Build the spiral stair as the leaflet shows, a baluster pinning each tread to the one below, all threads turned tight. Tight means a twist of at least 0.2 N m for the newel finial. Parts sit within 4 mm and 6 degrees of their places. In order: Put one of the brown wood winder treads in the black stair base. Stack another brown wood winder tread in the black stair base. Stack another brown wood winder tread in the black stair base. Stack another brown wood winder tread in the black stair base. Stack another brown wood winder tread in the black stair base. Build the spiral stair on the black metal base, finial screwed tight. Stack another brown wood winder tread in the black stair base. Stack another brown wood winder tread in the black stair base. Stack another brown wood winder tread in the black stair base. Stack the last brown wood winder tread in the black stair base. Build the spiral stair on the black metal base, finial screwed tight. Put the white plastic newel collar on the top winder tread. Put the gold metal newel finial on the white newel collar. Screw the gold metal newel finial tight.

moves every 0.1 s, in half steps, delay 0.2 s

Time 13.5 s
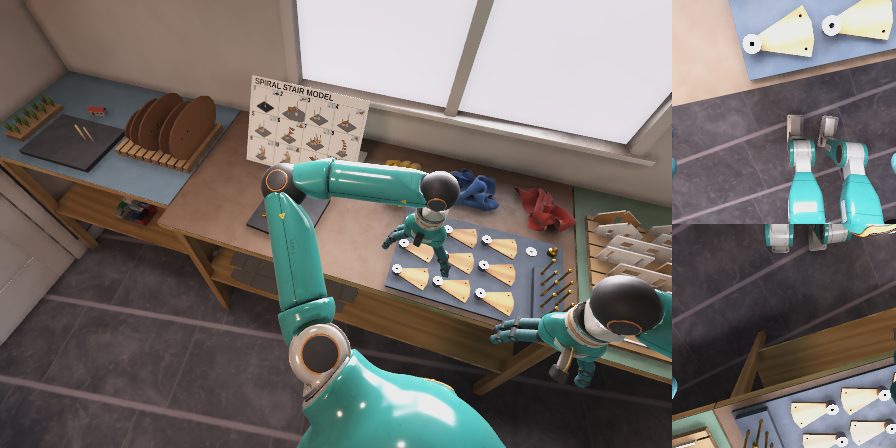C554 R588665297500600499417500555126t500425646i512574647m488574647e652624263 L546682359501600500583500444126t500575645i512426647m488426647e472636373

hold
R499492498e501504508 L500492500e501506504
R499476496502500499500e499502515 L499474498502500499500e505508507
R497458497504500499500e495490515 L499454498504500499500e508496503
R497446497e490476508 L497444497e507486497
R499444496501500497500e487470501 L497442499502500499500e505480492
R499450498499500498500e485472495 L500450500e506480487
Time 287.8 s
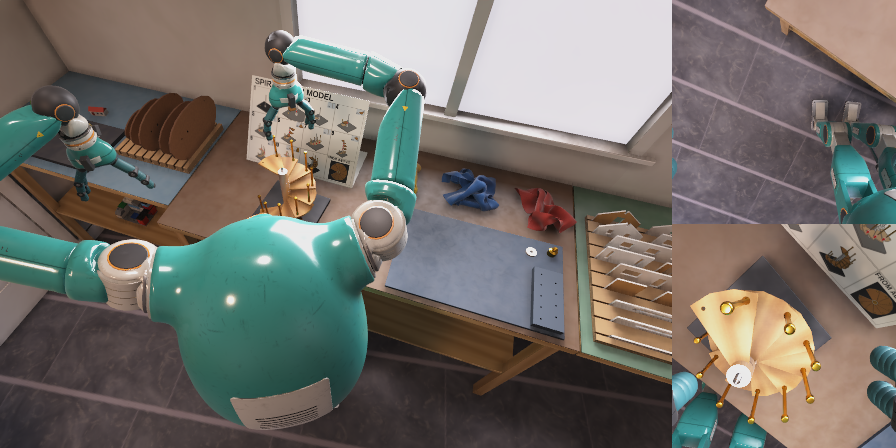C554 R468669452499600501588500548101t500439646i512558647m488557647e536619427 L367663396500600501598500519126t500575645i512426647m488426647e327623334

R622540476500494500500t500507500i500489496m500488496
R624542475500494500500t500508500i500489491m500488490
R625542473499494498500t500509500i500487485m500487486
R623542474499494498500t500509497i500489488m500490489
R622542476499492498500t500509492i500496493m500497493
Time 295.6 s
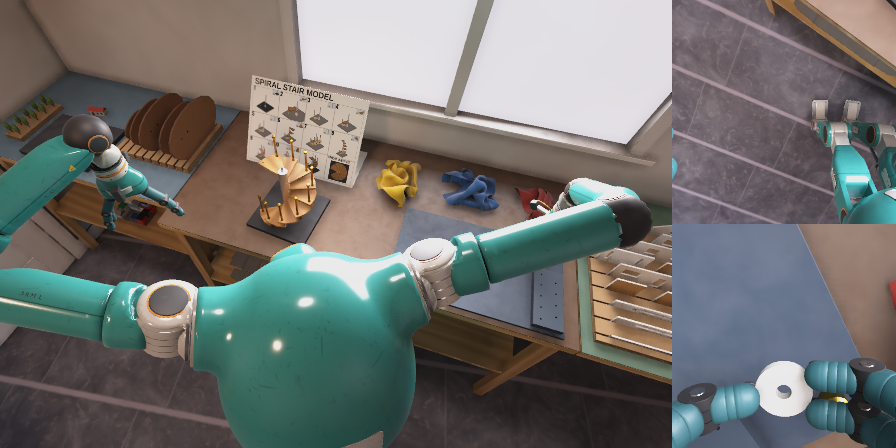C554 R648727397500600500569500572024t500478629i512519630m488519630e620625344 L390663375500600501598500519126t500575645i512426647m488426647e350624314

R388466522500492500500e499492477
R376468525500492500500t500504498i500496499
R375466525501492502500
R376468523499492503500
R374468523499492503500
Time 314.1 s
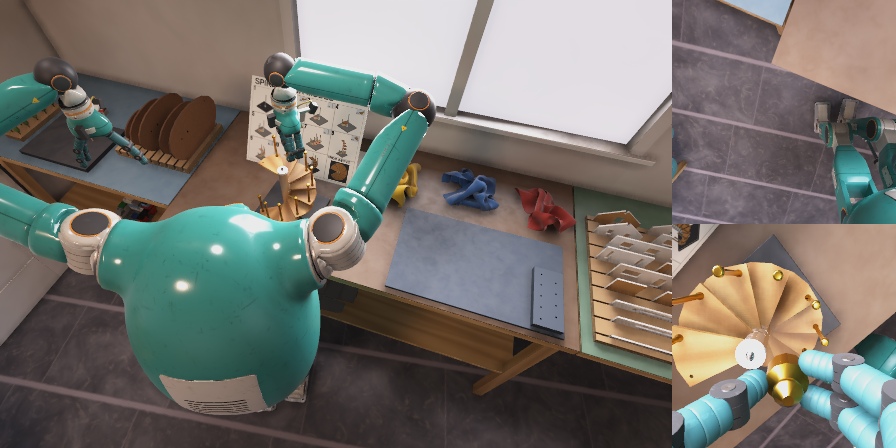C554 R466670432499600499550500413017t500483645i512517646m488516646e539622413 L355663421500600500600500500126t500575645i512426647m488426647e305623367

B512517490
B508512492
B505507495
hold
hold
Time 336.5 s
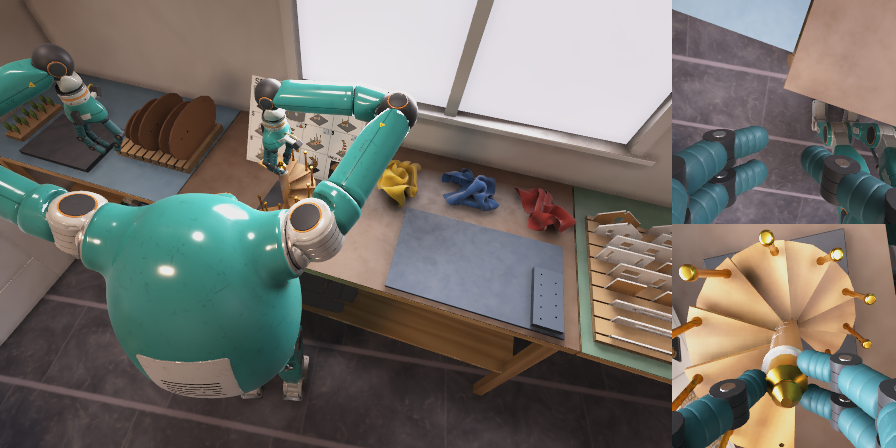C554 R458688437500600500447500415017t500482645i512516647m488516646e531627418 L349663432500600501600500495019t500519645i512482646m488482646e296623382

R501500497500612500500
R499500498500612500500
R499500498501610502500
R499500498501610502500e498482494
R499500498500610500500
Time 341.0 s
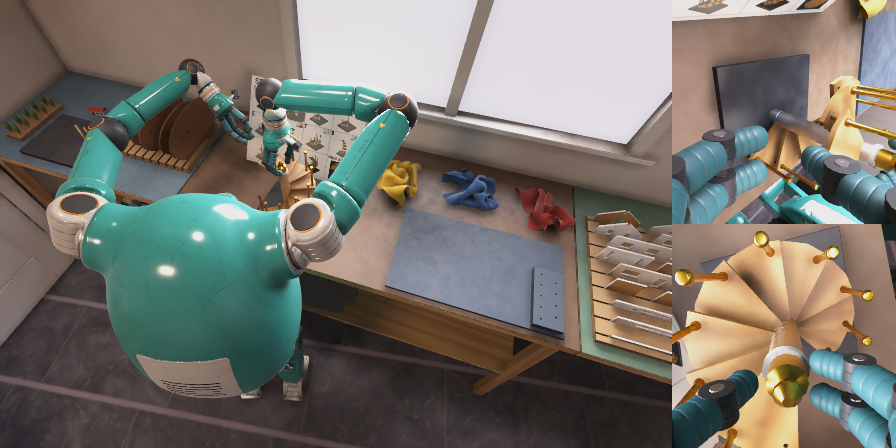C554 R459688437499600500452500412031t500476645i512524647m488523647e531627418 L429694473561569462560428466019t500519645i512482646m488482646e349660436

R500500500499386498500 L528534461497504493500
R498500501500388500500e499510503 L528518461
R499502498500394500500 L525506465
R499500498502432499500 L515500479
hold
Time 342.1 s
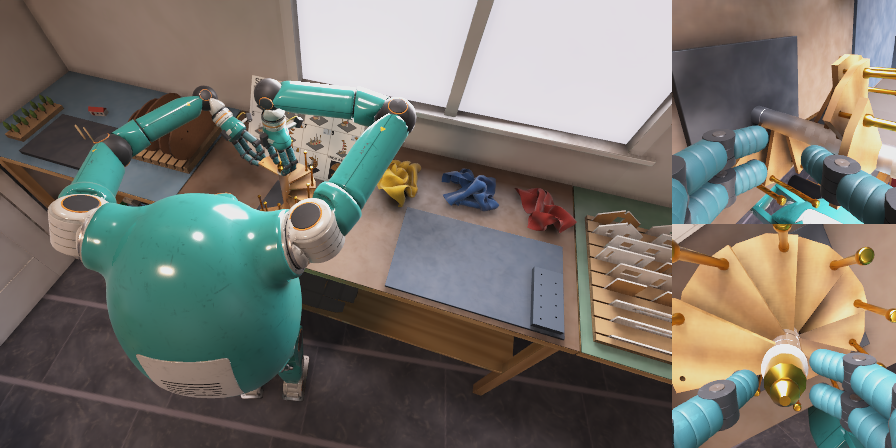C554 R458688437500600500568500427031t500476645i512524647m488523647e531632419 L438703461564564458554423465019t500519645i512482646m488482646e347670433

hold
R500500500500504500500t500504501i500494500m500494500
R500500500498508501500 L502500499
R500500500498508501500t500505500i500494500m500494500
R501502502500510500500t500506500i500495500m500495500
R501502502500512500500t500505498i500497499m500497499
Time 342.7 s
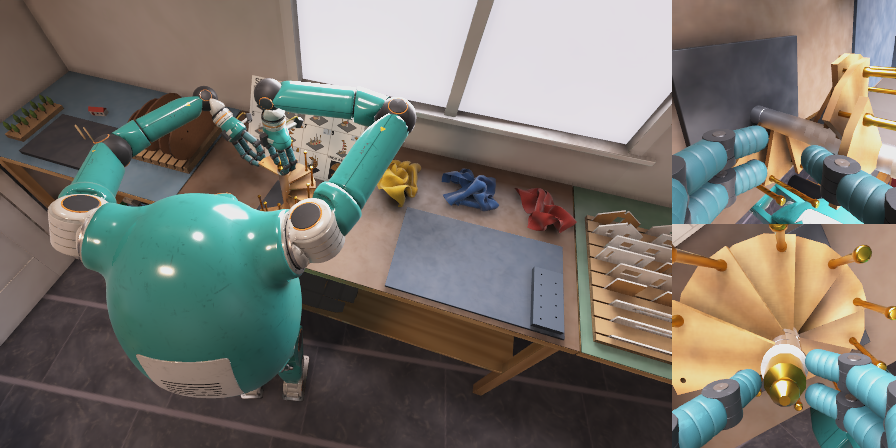C554 R458688437500600500566500425024t500478646i512520647m488519647e531632419 L439703461564564458554423465019t500519645i512482646m488482646e347671433

R500500500500516500500t500510496i500493497m500493497 L501500497
R500500500500534500500t500514494i500490496m500488495
R500500500500558500500t500514494i500490496
R501498502500582500500e499484496
R503498501500600500500 L501498497
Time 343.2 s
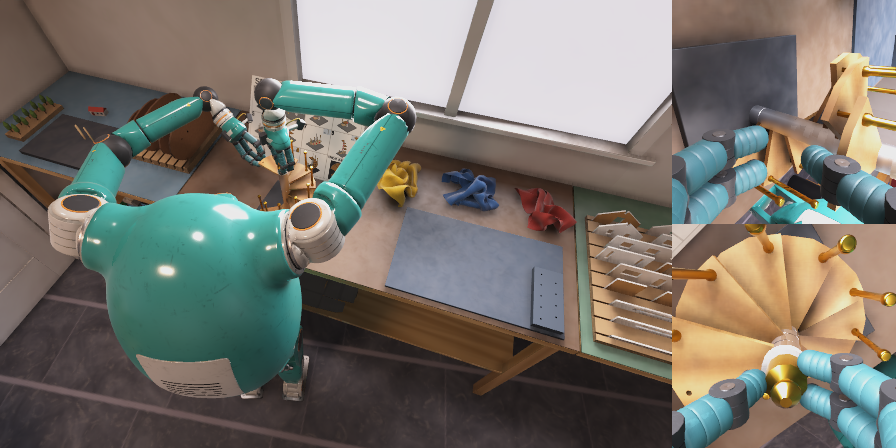C554 R458688437500600500552500415017t500482645i512516646m488516646e531631420 L439703460564564458554423465019t500519645i512482646m488482646e347671433

R503498501500610500500
R503498501500610500500e500484496
R503498501500612500500
R503498501500612500500 L502500499
R503498501500610500500e500482496
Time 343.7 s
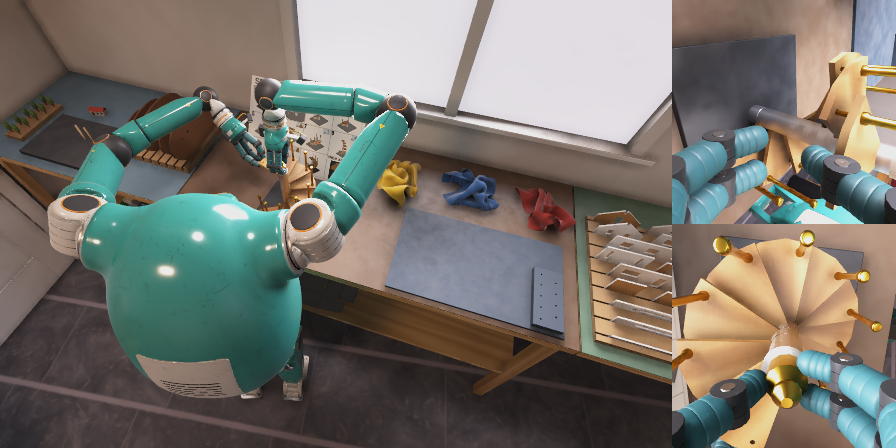C554 R458688437500600500465500406017t500482645i512516646m488516646e531628419 L439703460564564458554423465019t500519645i512482646m488482646e347671433

R503498501501610502500
R502498499501612502500 L501500497
R502498499500612500500e498482494
R502498499500612500500
R502498499500612500500 L500502500
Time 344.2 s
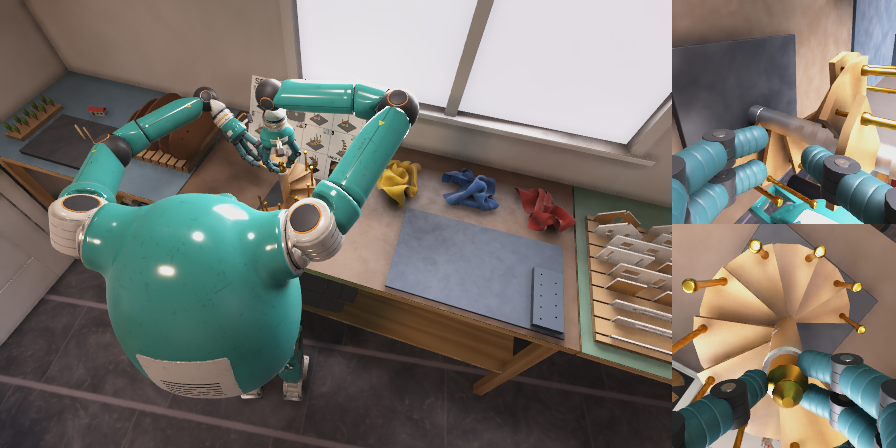C554 R459688437500600500402500483017t500483645i512516646m488516646e531624417 L439703460564564458554423465019t500519645i512482646m488482646e346671433

R502498499498610501500e498482494 L502502499
R500498500498612501500 L504500499
R500498500500612500500 L501500497
R500498500500610500500
R500498500500610500500e497478493
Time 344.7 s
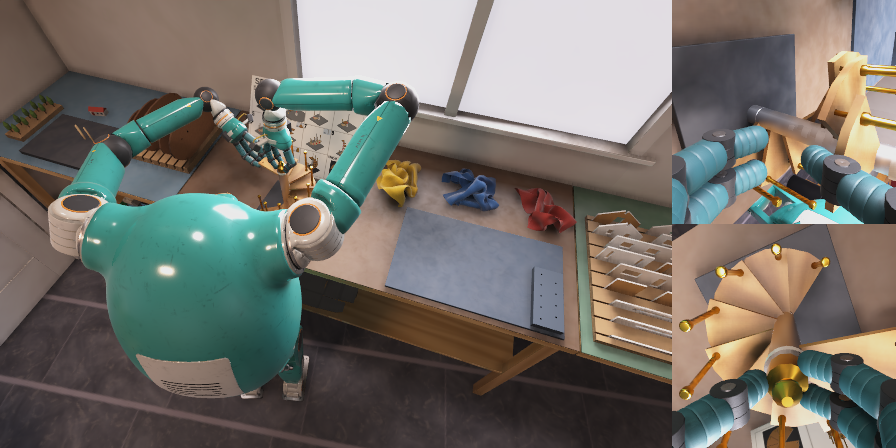C554 R459688436500600499435501576017t500482645i512516646m488516646e530620416 L440703459564564458554423465019t500519645i512482646m488482646e347671433

R500498500500612500500 L502500499
R500498500500612500500
R500498500501612502500
R500498500501612502500e495480493 L503500497
R500498500500610500500
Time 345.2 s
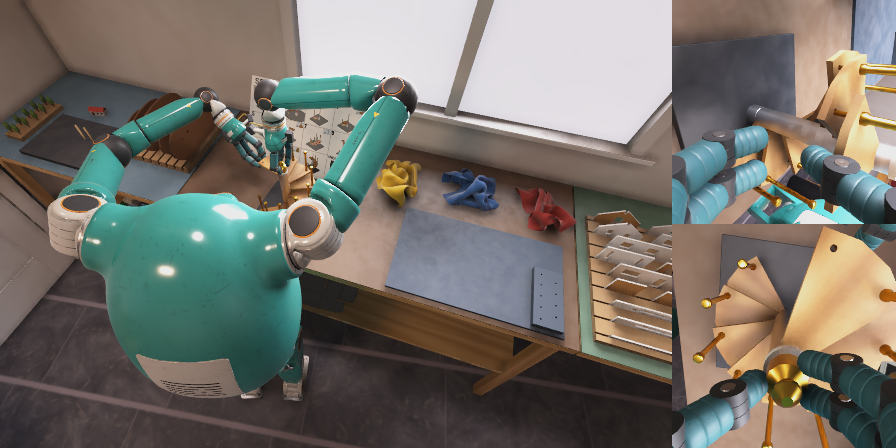C554 R458689436500600499532501595017t500482645i512516646m488516646e529615415 L440703459564564458554423465019t500519645i512482646m488482646e346671432

R500498500500610500500
R500498500500604500500e491478493 Lt500502501
R500498500498564501500
R500498500500524500500
Lt500503501
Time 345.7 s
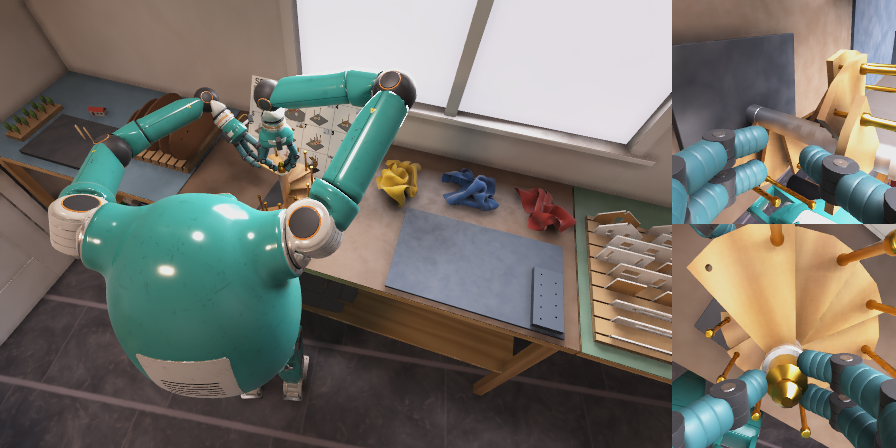C554 R458689436500600500597500523017t500482645i512516646m488516646e527610414 L440703459564564458554423465018t500518645i512482646m488482646e346671433

R500498500500500500500
Rt500510496i500492497m500491497
R501498497501494502500t500503499i500497499m500497499 Lt500503501
R502498495501486502500t500499500i500501500m500501500 Lt500504501
R502498495500470500500t500498500i500502500m500502500 L503500497
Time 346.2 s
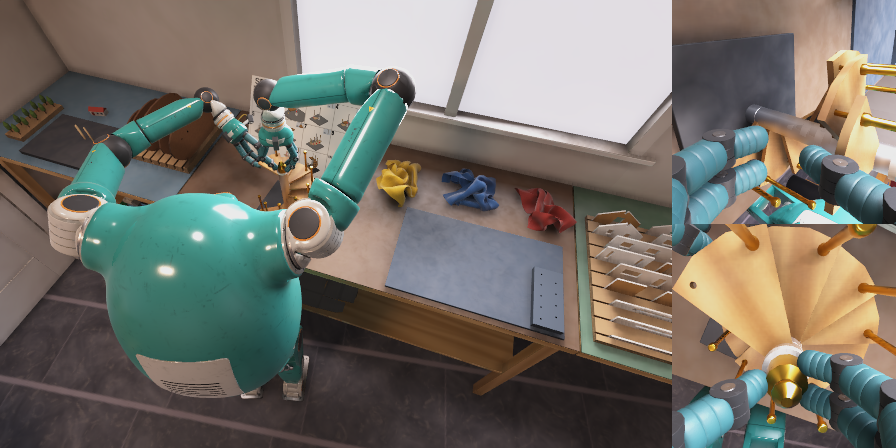C554 R458689436500600500599500512017t500482645i512516646m488516646e527610414 L440703459564564458554423465018t500518645i512482646m488482646e347671432

R501500497500450500500t500497500i500503500m500504500
R502500499502420499500t500496500i500504500m500505500 L501500497
R504500499502398499500t500496500i500506500m500506500e506514504 Lt500504501
R504500499499388498500t500497500i500504500
R504500500499386498500t500498500m500503500 Lt500504501
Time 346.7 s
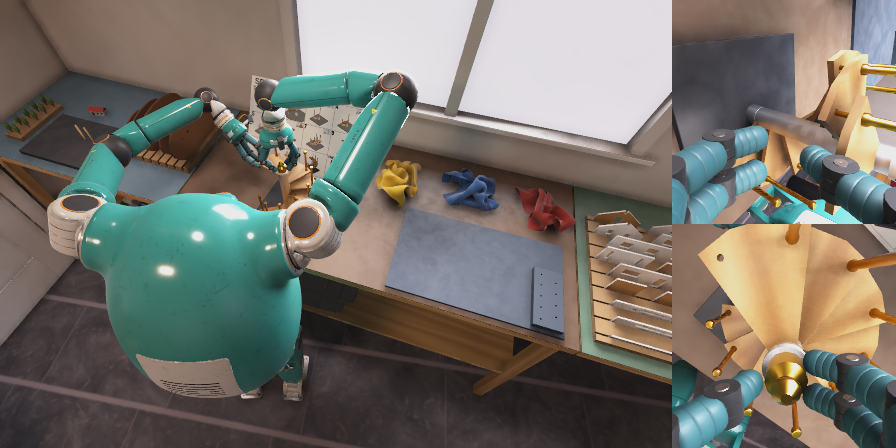C554 R458688436500600500587500550025t500478645i512520646m488520646e528612414 L440703459564564458554423465019t500518645i512482646m488482646e346671432

R503498501502384499500i500501500e507516502
R503500501502386499500 L502498499
R501500502500384500500
R501502502499386498500e503518507
R501500502502384499500
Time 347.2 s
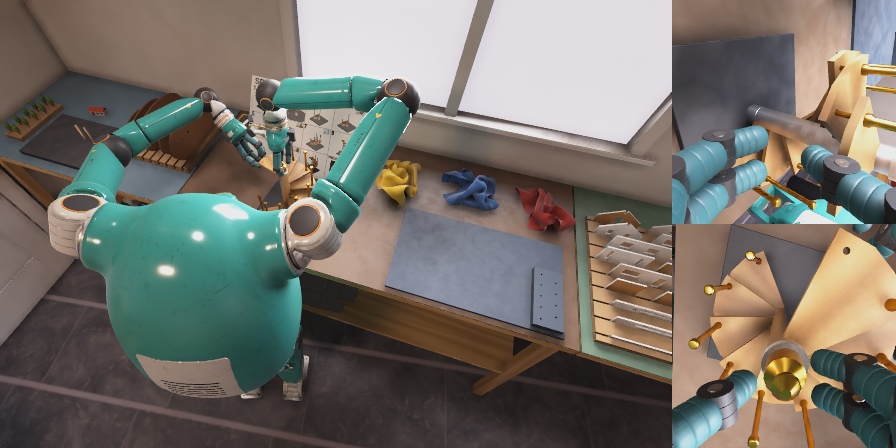C554 R459688436500600501498499600033t500475645i512524647m488524647e530616415 L440703459564564458554423465019t500519645i512482646m488482646e346671432

R501500502502384499500
R501498502500386500500e501512504
R498500501499386498500
R498500501501386497500
R498500501502384499500e500514504
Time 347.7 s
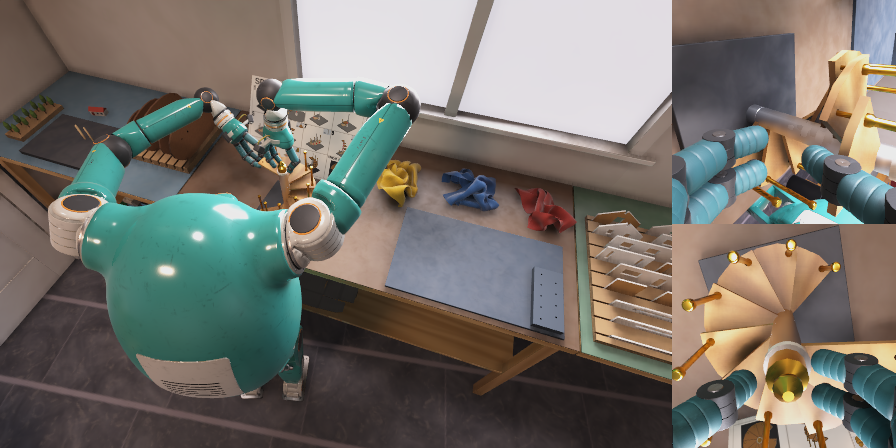C554 R459688437499600500411499546033t500475645i512524647m488524647e531621416 L440703459564564458554423465020t500519645i512482646m488482646e346671433

R498500501500384500500
R498500501500386500500
R498502501500386500500e498514505
R497500499502386499500
R497500497502384499500
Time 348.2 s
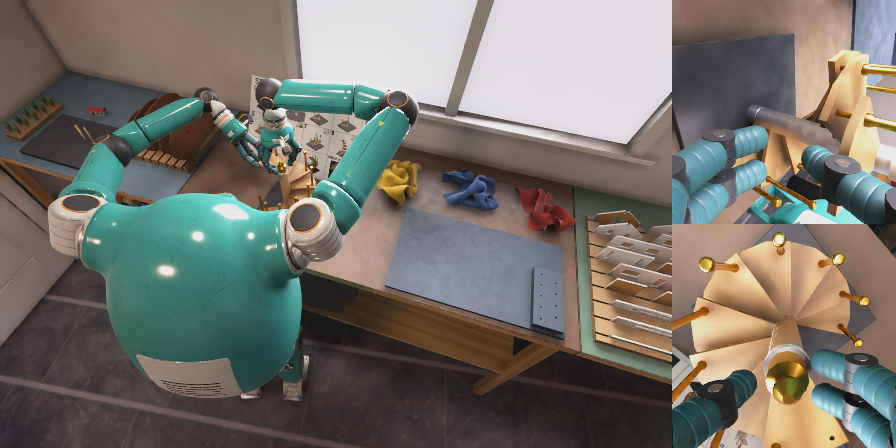C554 R459688437499600500417499444033t500475645i512524647m488524647e531626418 L440703459564564458554423465020t500519645i512482646m488482646e346671432

R499500496502384499500
R499500498501384497500e500510504
R499500498499386498500
R499500498500386500500
R501500497500394500500e503510501
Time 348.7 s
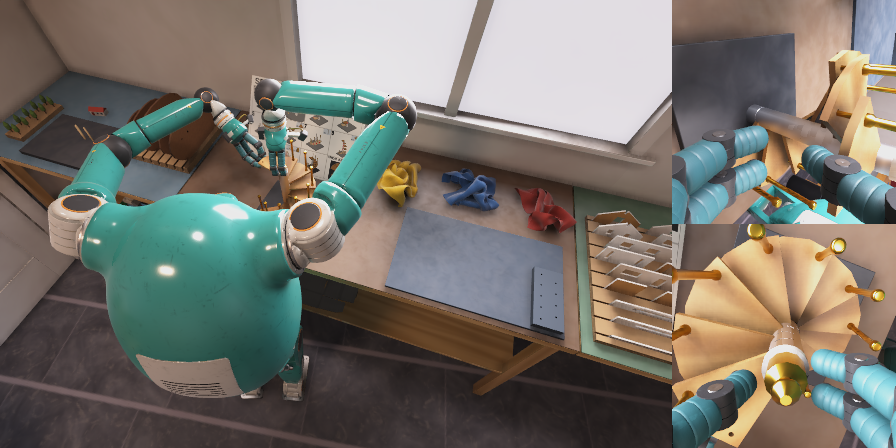C554 R458688437500600500510500400033t500475645i512524647m488524647e531629419 L440703459564564458554423465020t500519645i512482646m488482646e346671432

R501500497502432499500
R499500498500474500500
R499500498500496500500
hold
hold
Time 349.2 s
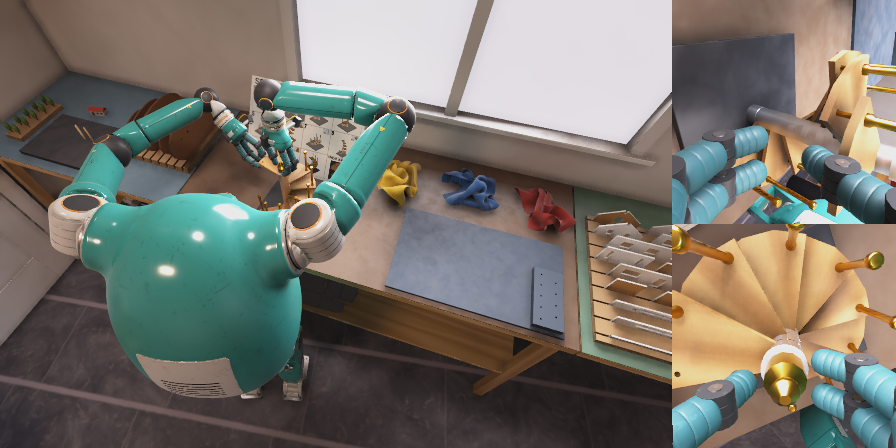C554 R458688436500600500574500433033t500475645i512524647m488524647e531632420 L440703459564564458554423465020t500519645i512482646m488482646e346671433

R502500499500504500500t500504500i500496500m500496500
R502500499500508500500t500512500i500488500m500488500
R500500500500510500500t500504500i500497500m500498500
R500500500500510500500t500506498i500495499m500495499
R500500500500510500500t500514494i500491496m500491496
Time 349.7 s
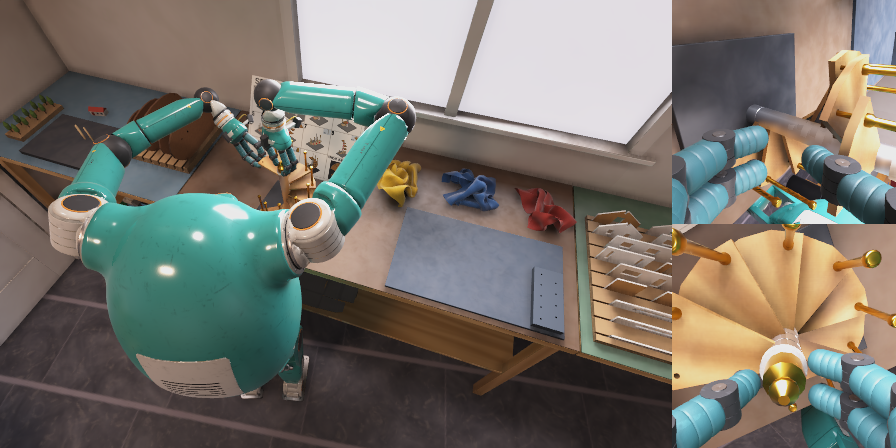C554 R458689436500600500572500430024t500479646i512520647m488520647e531632420 L440703459564564458554423465020t500519645i512482646m488482646e346671433

R502500499500508500500t500522489i500483493m500484493
R502500499500508500500t500522489i500483493m500485494
R502498499500512500500t500523489i500482493m500484494
R502498499500530500500i500482493
R502498499500550500500 Lt500502501
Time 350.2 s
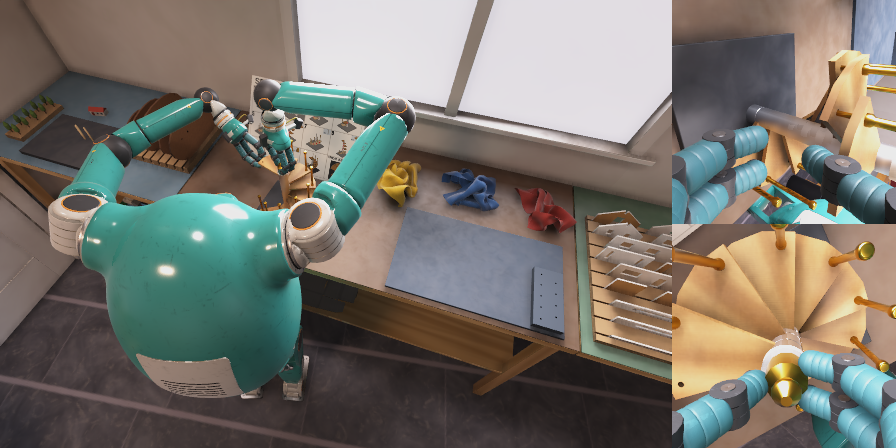C554 R458689437500600500566500424016t500483644i512517646m488515645e531632420 L440703459564564458554423465020t500519645i512482646m488482646e346671433

R500498500500578500500 Lt500502502
R501498502501600502500e500484496
R503498501501610502500t500520491i500484494m500487495 Lt500503501
R503498501500612500500t500515494i500487496m500490497
R503498501500612500500t500517493i500486495m500489496e500484496
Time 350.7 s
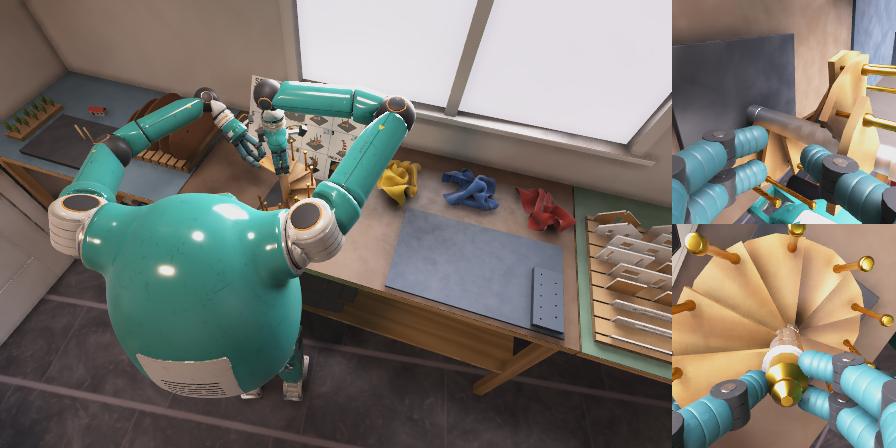C554 R458689437500600500515500401016t500483644i512517646m488515645e531630419 L440703459564564458554423465019t500519646i512482646m488482646e346671433

R503498501501610502500t500516494i500487495m500490496
R503500501501612502500
R503500501500612500500e500482494
R503500501500610500500t500517493i500486495m500488496 Lt500504500
R503500501500612500500t500519492i500483494m500486495
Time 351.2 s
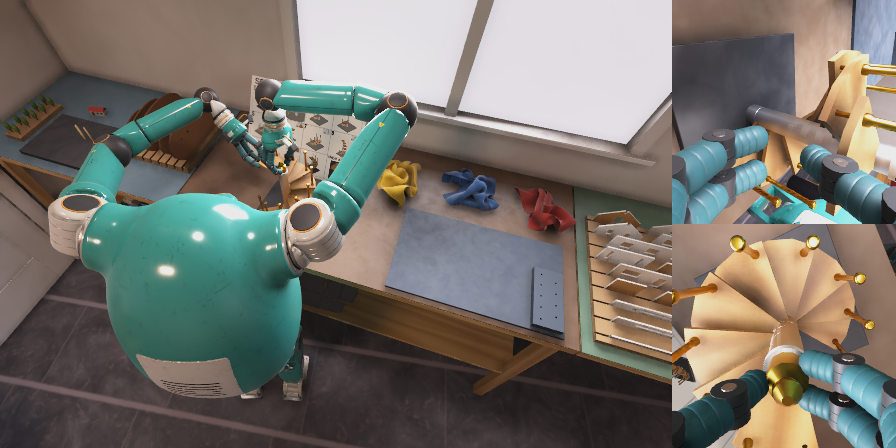C554 R458689437500600500422500437016t500483645i512517646m488515646e531626418 L440703459564564458554423465019t500518646i512482646m488482646e346671433

R503500501499612503500t500521490i500481493m500484494
R503500501499610503500t500522489i500481492m500484493e502482493
R502500499500610500500i500481492 Lt500504501
R502498499500612500500
R502498499500612500500
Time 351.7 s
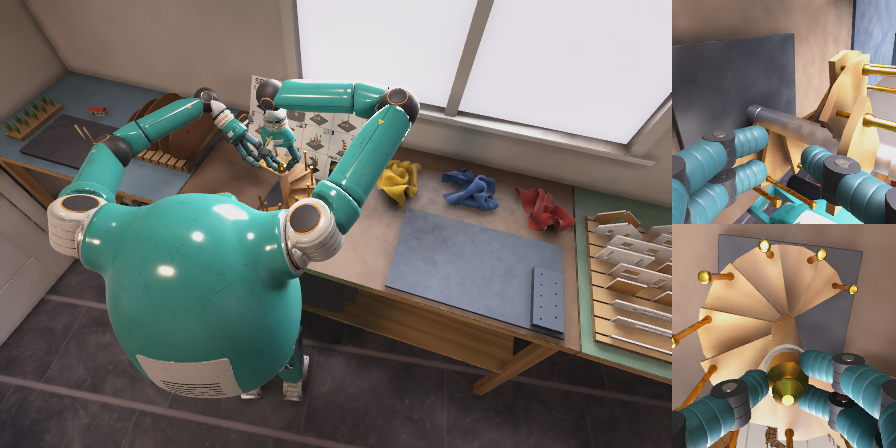C554 R459689437499600500406500535016t500483645i512517646m488515645e531622417 L440703459564564458554423465019t500519645i512482646m488482646e347671432

R502500499500614500500e498480494
R502500499501612502500
R502498499501606502500
R502498499500578500500
R502500499500550500500 Lt500505502
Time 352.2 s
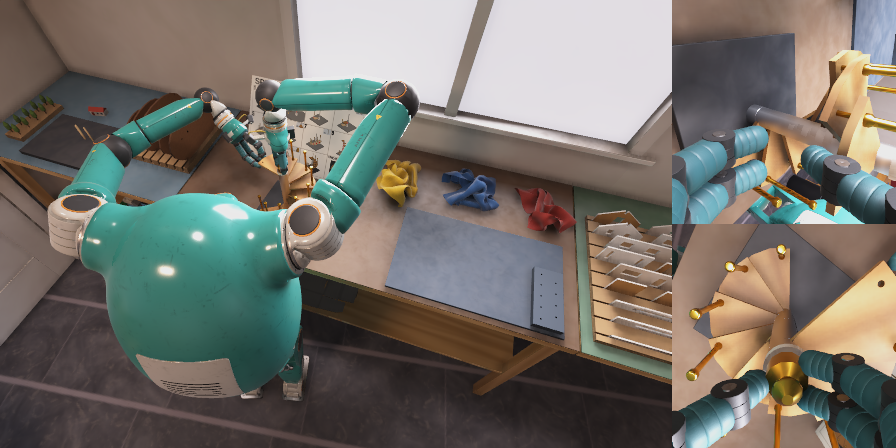C554 R459689436500600500483500599016t500483645i512517646m488514645e530618415 L440704459564564458554423465019t500519645i512482646m488482646e346671432

R502500499500538500500
R503498501500534500500e497488497
R503498501500532500500
R502500499500532500500 L503498497
R502498499500534500500 Lt500504501
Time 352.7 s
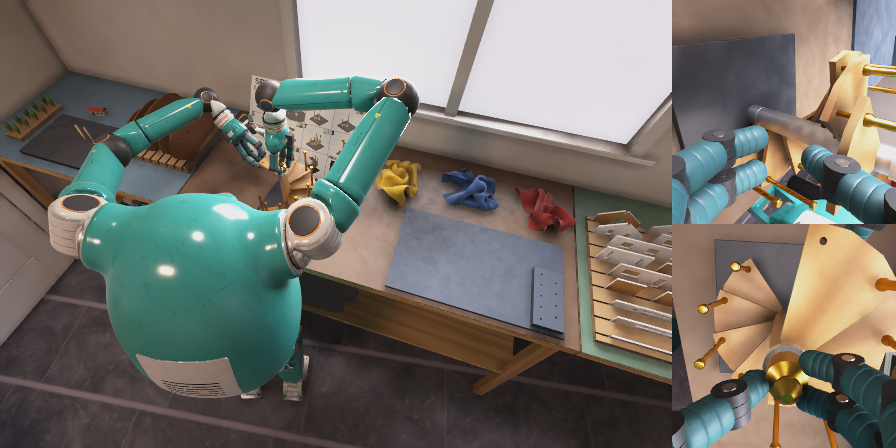C554 R459689436500600500533500594015t500483645i512517646m488514645e530616415 L440704459564564458554423465020t500519646i512482646m488482646e346671433

R500498500500532500500 L502498499
R500500500500524500500
R503498501500516500500
R503498501500512500500
R502500499500512500500
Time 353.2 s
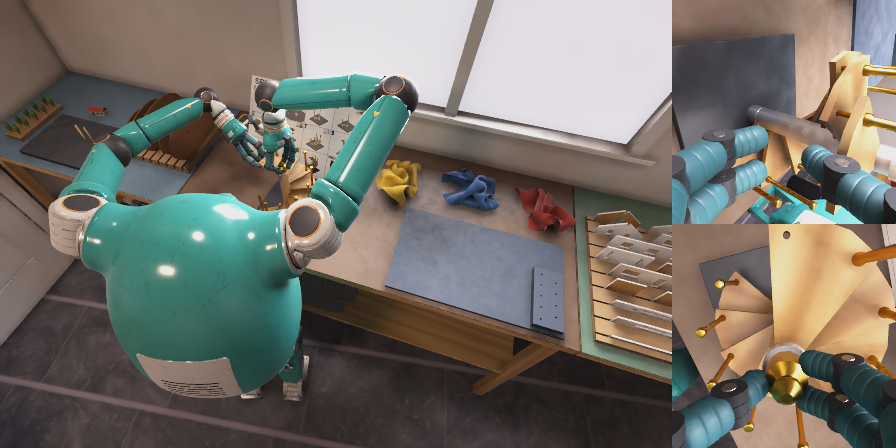C554 R459689436500600500558500582015t500483645i512517646m488514645e529614415 L440703459564564458554423465020t500519646i512482646m488482646e346671433

R502500499500512500500
R502498499500510500500
R502498499500510500500
R502500499500512500500
R502498499500512500500 Lt500504500
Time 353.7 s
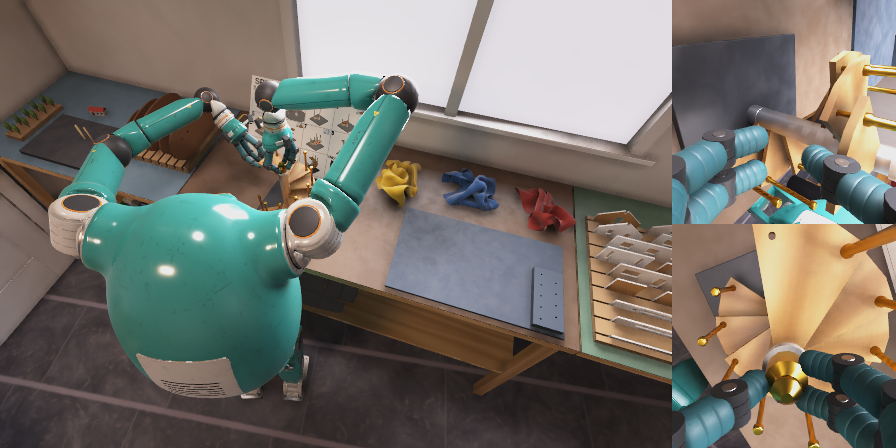C554 R459689436500600500566500575015t500483645i512517646m488514645e529614415 L440703459564564458554423465020t500519646i512482646m488482646e346671433

R502498499500512500500
R500500500500512500500
R500498500500512500500
R502498499500520500500
R500500500500530500500
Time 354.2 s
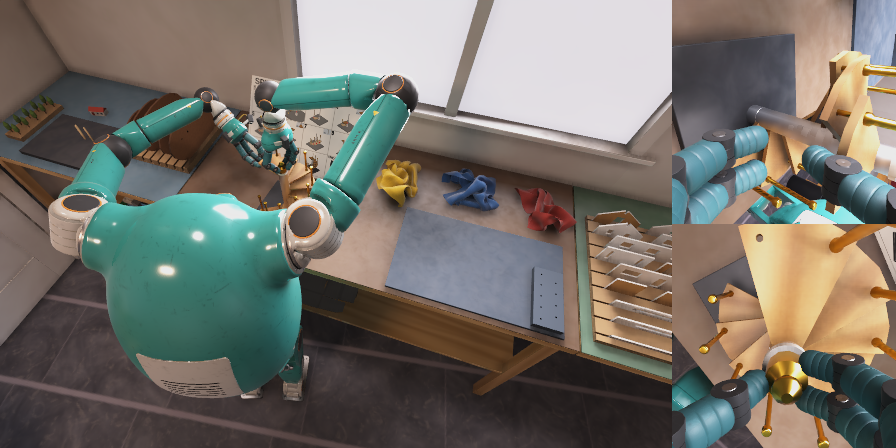C554 R459689436500600500573500569015t500483645i512517646m488514645e529614415 L440703459564564458554423465020t500520645i512482646m488482646e346671433

R500498500498534501500e497490497
R500498500498534501500 Lt500503502
R500498500500534500500
R500498500500530500500
R500498500501520502500
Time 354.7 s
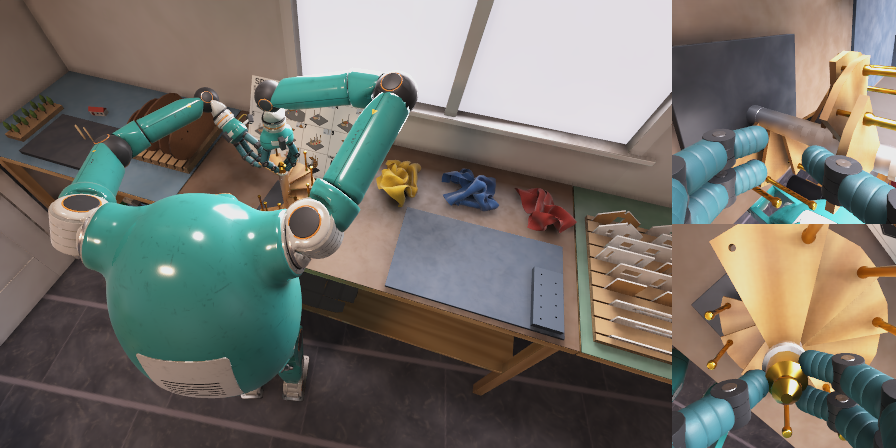C554 R458689436500600500588500548015t500483645i512517646m488514645e528612414 L440703459564564458554423465020t500519645i512482646m488482646e346671433

hold
R502498499500502500500
hold
R500498500500502500500
R500498500500512500500
